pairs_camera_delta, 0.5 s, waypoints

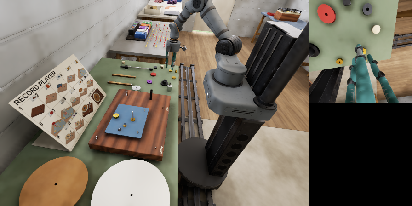R 127 -293 1262, -6 76 64, -45 -59 66, 44. Base. Camera 651, 6 -75 -66

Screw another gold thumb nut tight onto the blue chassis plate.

position x=+4 y=-4 z=+6 rotation rx=+0.7 ry=-1.1 rz=-1.3 | base forward=+0 left=+0 turn_left=+0.0
